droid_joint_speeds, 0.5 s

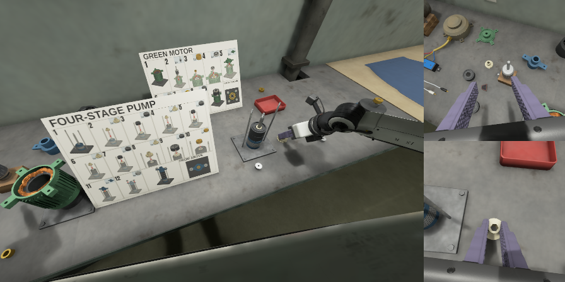R joints 51 77 -72 108 -122 46 33, 507 -383 29, 51 7 -86, 14 -99 0, 21. L joints 85 107 -57 113 -103 91 44, 359 610 330, 44 37 -82, 65 -76 0, 63. Torso joints 388. Base. Camera 144 -12 529, 60 -10 -79, -16 -99 0

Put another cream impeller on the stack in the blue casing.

[0.17, 0.18, 0.18, 0.43, 0.15, 0.37, 0.13, 1.00, 0.00, 0.00, 0.00, 0.00, 0.00, 0.00, 0.00, 0.50, 0.000, 0.000, 0.000, 0.000]
